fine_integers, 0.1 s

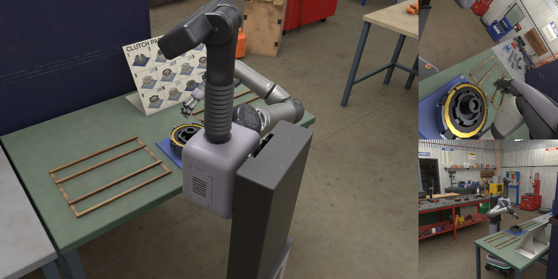R 306 -325 162, 3 -1 -100, 34 94 0, 81, tips 13 -27 93, 17 105 93, 4 106 95, -11 106 92. Base. Camera -307 620 928, 41 -67 -62, -84 -54 2
30573,-32549,16203,5351,30627,-95,8060,1282,-2735,9276,1733,10520,9332,360,10597,9460,-1066,10624,9186,0,0,0

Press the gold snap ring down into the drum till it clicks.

done
